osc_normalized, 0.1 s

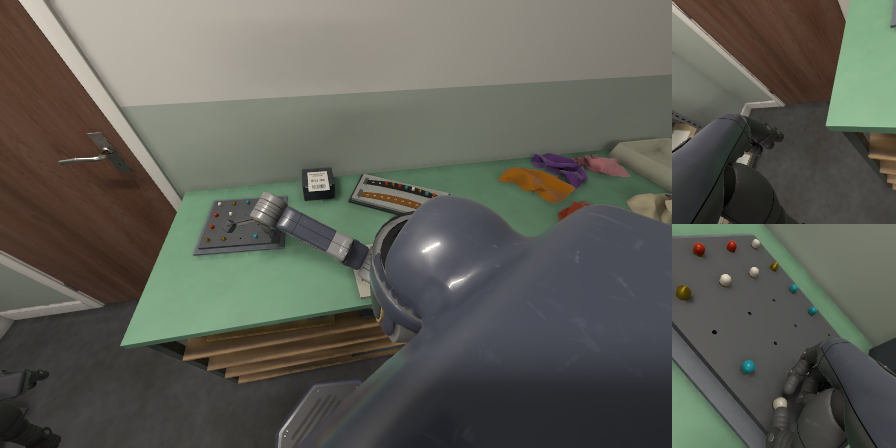R 545 -279 22, -1 0 -100, 89 -45 -1, 6, tips 18 32 106, 18 62 108, 7 43 74, -10 40 66, -21 39 59. L 442 220 150, 0 0 -100, -100 0 0, 96, tips 15 12 123, 21 -106 124, 4 -106 125, -13 -107 122, -28 -104 102. Base. Head -50 48. Camera 84 -60 598, 43 -51 -75, -76 -65 0

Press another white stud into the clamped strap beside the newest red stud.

[0.000, -0.001, -0.005, 0.000, 0.000, 0.000, 1.00, 0.000, 0.000, 0.000, 0.003, -0.006, 0.000, 0.000, 0.000, 0.000, 0.000, 0.000, 0.000, 0.000, 0.000, 0.000, 0.000, 0.000, 0.000, 0.000, 0.000, 0.000, -1.00, 0.000, 0.000, 0.000, 0.000, 0.000, 0.000, 0.000, 0.000, 0.000, 0.000, 0.000, 0.000, 0.000, 0.000, 0.000, 0.000, 0.000, 0.000, 0.000, 0.000]
